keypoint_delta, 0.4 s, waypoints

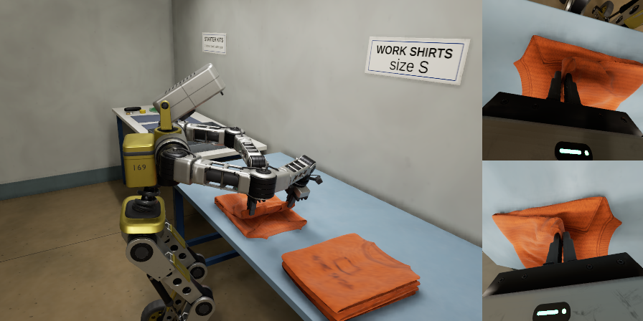R 210 651 1289, -19 93 32, 43 37 -82, 5. L 51 650 1214, -8 99 12, -46 -14 87, 8. Base. Camera 724, 1 34 94, 100 -2 0

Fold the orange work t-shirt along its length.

R507510487502502496499499503 L505509486504502497500500505 B500500500
